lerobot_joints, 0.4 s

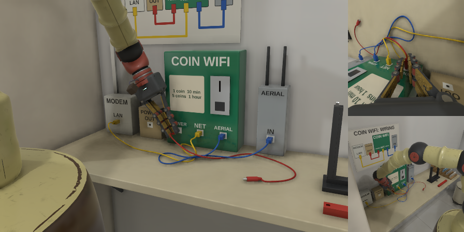R joints -3 22 61 50 -35 56 36, 667 -96 62, -3 -47 -88, 18 87 -47, 11. Torso joints 234. Camera -227 -362 350, 93 27 -25, 27 -96 -3
{"j1.pos": -2.9, "j2.pos": 21.8, "j3.pos": 61.1, "j4.pos": 49.9, "j5.pos": -34.5, "j6.pos": 55.6, "j7.pos": 35.7, "grip.pos": 8, "t1.pos": 234.1}

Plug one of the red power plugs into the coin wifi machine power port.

{"j1.pos": -2.7, "j2.pos": 23.0, "j3.pos": 60.3, "j4.pos": 48.8, "j5.pos": -34.6, "j6.pos": 55.7, "j7.pos": 35.3, "grip.pos": 0, "t1.pos": 234.1}
